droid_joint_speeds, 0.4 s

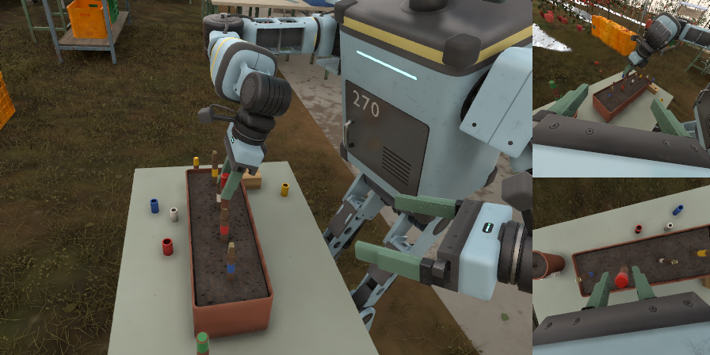R joints 106 14 -92 101 -110 92 102, 480 -14 273, 31 -8 -95, -25 -97 0, 38. L joints 23 51 24 121 -66 79 -37, 397 305 419, 36 -87 -35, -92 -38 1, 110. Torso joints 473. Base. Camera 701 493 706, -43 -69 -59, -88 47 9

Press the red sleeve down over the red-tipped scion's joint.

[0.20, 0.16, 0.16, -0.01, 0.29, 0.11, -0.22, 0.62, 0.01, 0.00, -0.01, 0.00, 0.00, 0.00, 0.00, 0.00, 0.000, 0.000, 0.000, 0.000]
